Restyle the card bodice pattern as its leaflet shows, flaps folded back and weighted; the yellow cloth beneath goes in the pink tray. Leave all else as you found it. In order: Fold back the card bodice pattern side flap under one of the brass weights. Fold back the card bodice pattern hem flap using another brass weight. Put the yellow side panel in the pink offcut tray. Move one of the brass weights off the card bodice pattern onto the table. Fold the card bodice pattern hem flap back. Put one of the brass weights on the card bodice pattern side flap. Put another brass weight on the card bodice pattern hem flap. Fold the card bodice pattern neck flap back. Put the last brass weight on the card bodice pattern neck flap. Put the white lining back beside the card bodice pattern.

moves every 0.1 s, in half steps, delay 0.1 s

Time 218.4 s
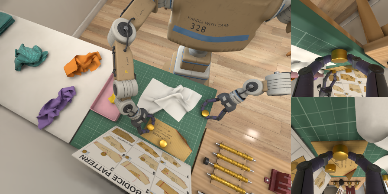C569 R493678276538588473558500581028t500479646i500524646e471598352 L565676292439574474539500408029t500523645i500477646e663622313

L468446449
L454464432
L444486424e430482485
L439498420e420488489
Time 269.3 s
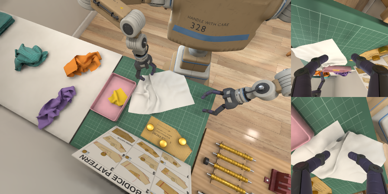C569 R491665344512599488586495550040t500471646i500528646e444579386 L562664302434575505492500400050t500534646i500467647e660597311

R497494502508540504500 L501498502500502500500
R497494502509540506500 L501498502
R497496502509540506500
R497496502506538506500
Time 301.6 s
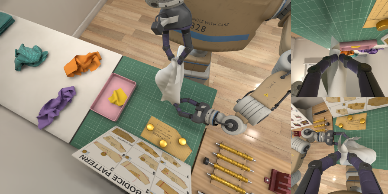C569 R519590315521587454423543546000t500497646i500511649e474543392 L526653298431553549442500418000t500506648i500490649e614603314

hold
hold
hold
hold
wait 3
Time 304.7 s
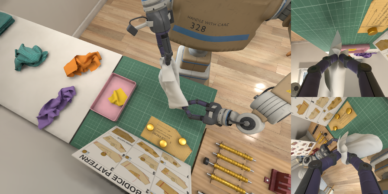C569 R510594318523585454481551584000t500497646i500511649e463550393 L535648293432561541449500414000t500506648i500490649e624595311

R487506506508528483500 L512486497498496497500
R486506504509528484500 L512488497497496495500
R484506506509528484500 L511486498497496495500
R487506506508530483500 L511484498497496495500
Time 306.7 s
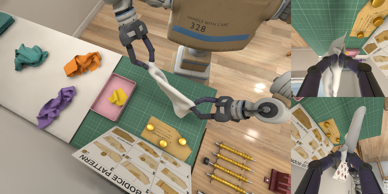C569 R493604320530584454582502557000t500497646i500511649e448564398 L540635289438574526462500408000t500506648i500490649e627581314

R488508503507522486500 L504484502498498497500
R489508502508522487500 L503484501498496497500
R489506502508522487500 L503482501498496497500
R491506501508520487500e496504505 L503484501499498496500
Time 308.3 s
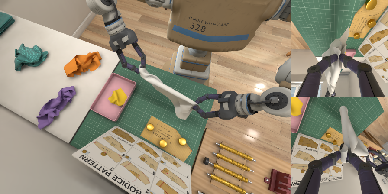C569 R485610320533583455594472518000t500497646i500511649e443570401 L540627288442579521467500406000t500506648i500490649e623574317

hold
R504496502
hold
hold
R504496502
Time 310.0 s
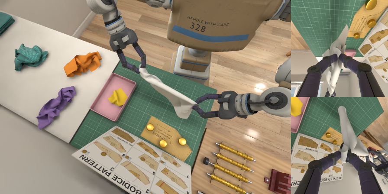C569 R485610320533583455594472518000t500497646i500511649e443569401 L540627288442579521467500406000t500506648i500490649e623574317

hold
hold
hold
hold
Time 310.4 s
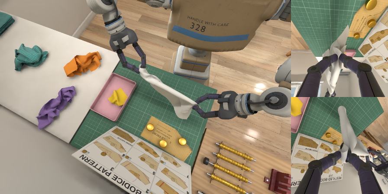C569 R485610320533583455594472518000t500497646i500511649e443569401 L540627288442579521467500406000t500506648i500490649e623574317

hold
hold
hold
hold
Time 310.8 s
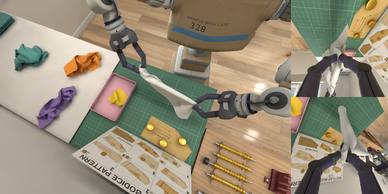C569 R485610320533583455594472518000t500497646i500511649e443569401 L540627288442579521467500406000t500506648i500490649e623574317

hold
hold
hold
hold
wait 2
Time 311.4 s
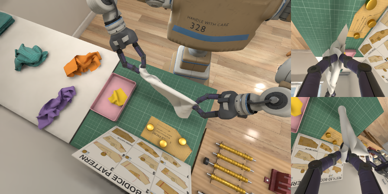C569 R485610320533583455594472518000t500497646i500511649e443569401 L540627288442579521467500406000t500506648i500490649e623574317

hold
hold
hold
hold
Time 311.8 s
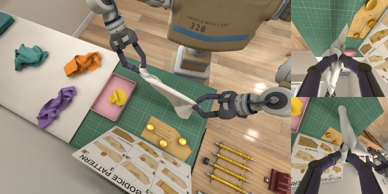C569 R485610320533583455594472518000t500497646i500511649e443569401 L540627288442579521467500406000t500506648i500490649e623574317

hold
hold
hold
hold
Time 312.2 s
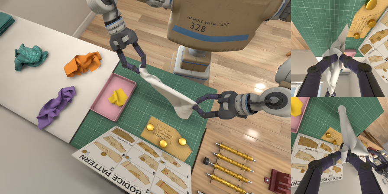C569 R485610320533583455594472518000t500497646i500511649e443569401 L540627288442579521467500406000t500506648i500490649e623574317

hold
hold
hold
hold
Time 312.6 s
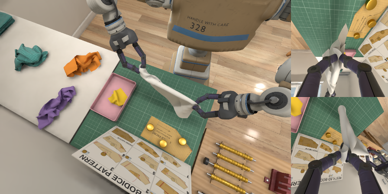C569 R485610320533583455594472518000t500497646i500511649e443569401 L540627288442579521467500406000t500506648i500490649e623574317

hold
hold
hold
hold
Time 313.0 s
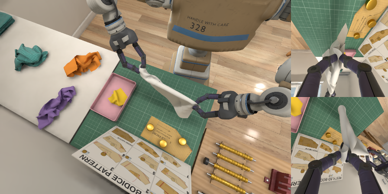C569 R485610320533583455594472518000t500497646i500511649e443569401 L540627288442579521467500406000t500506648i500490649e623574317

hold
hold
hold
hold
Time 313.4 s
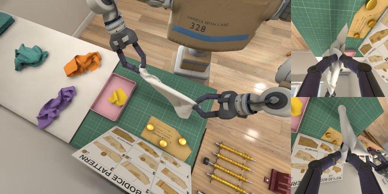C569 R485610320533583455594472518000t500497646i500511649e443569401 L540627288442579521467500406000t500506648i500490649e623574317

hold
hold
hold
hold
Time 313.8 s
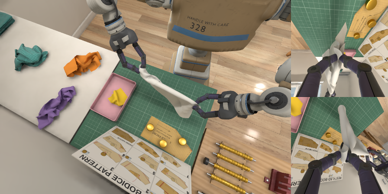C569 R485610320533583455594472518000t500497646i500511649e443569401 L540627288442579521467500406000t500506648i500490649e623574317

hold
hold
hold
hold
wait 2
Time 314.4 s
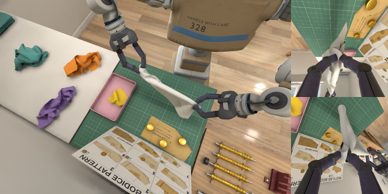C569 R485610320533583455594472518000t500497646i500511649e443569401 L540627288442579521467500406000t500506648i500490649e623574317

hold
hold
hold
hold
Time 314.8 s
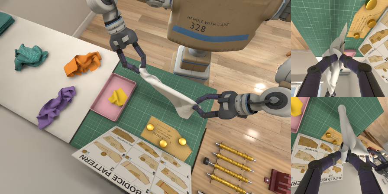C569 R485610320533583455594472518000t500497646i500511649e443569401 L540627288442579521467500406000t500506648i500490649e623574317

hold
hold
hold
hold
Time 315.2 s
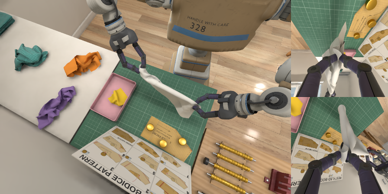C569 R485610320533583455594472518000t500497646i500511649e443569401 L540627288442579521467500406000t500506648i500490649e623574317

hold
hold
hold
hold
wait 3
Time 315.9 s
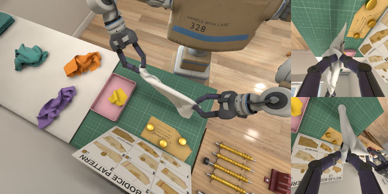C569 R485610320533583455594472518000t500497646i500511649e443569401 L540627288442579521467500406000t500506648i500490649e623574317

hold
hold
hold
hold
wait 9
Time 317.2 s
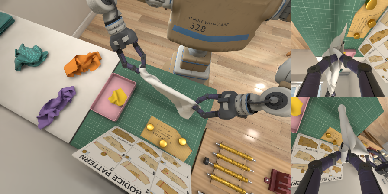C569 R485610320533583455594472518000t500497646i500511649e443569401 L540627288442579521467500406000t500506648i500490649e623574317

hold
hold
hold
hold
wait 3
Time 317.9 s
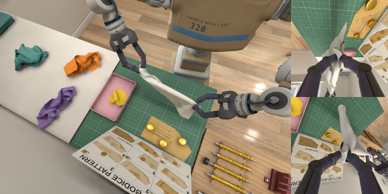C569 R485610320533583455594472518000t500497646i500511649e443569401 L540627288442579521467500406000t500506648i500490649e623574317

hold
hold
hold
hold
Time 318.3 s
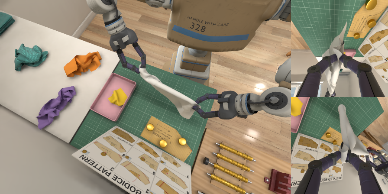C569 R485610320533583455594472518000t500497646i500511649e443569401 L540627288442579521467500406000t500506648i500490649e623574317

hold
hold
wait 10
R504488502e498500487 L504488502e496492501
R504472502e495498479 L504472502498500501500e495478503
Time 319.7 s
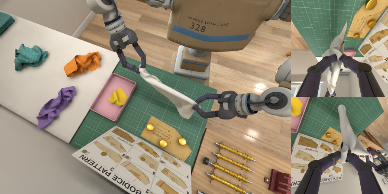C569 R485610320533583455594472518000t500497646i500511649e443569401 L540627288442579521467500406000t500506648i500490649e623574317

R502456503e497488473 L502456503e492464506
R502446503e500478471 L503448505e488458508
R504442502e503468476 L503442505e486454507
R504450502e504464485 L504448502e487458506
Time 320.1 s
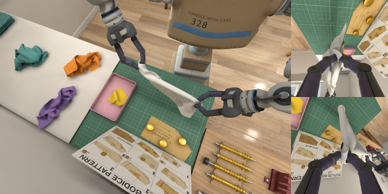C569 R485602321533583455594472518000t500497646i500511649e443567396 L540619288442579520467499406000t500506648i500490649e623567318

R503454501e503460493 L504456502e489462505
R503456501e502460496 L504458502e489462505
R504456502e502458496 L502456503e489462505
R504456502e502458496 L502458503e491462504
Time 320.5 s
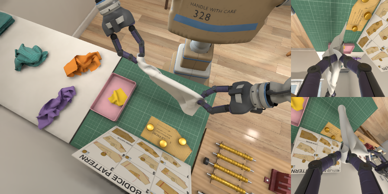C569 R485591320533583455594472518000t500497646i500511649e443556395 L540608288442579520467500406000t500506648i500490649e622555320

R504462502e501462497 L505464504e491466501
R503474501e499470498 L505474504e493474500
Le493488500
hold
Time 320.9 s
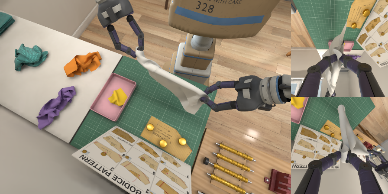C569 R485585320533583455594472518000t500497646i500511649e443551395 L540602288442579520467500406000t500506648i500490649e622550320

hold
L504496502500500500500
hold
hold
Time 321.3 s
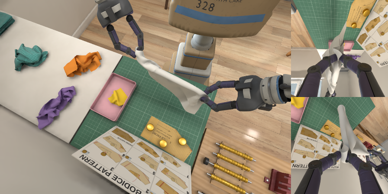C569 R485585320533583455594472518000t500497646i500511649e443550395 L540602288442579520467500406000t500506648i500490649e621550319

hold
hold
hold
hold
